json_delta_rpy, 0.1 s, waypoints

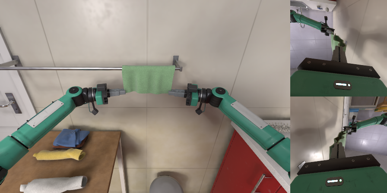R 758 -125 1158, 25 97 0, -95 24 -21, 3. L 757 106 1161, 23 -97 1, 97 23 11, 3. Base. Head 0 28. Camera 148 0 1462, 88 0 -47, 0 -100 0

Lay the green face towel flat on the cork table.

{"right": {"position": {"x": -1.5, "y": 0.7, "z": 0.3}, "rotation": {"roll": 0.0, "pitch": 0.4, "yaw": -0.6}, "grip": 0.00}, "left": {"position": {"x": -1.0, "y": 0.2, "z": 0.6}, "rotation": {"roll": -0.1, "pitch": -0.2, "yaw": 0.9}, "grip": 0.00}, "base": {"forward": 0.0, "left": -0.7, "turn_left": 0.0}, "head": {"pan": -0.1, "tilt": 0.0}}
